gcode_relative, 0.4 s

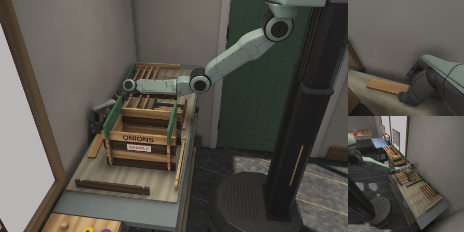R 848 193 49, 2 65 -76, 100 2 4, 23, tips 19 27 149, 20 85 150, 8 53 89, -13 49 79. Base. Camera 346 1273 948, 10 -81 -58, -99 -12 -1

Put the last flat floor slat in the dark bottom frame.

G91 G1 X-0.3 Y0.4 Z-14.8 A0.0 B0.0 C0.0 S22.9
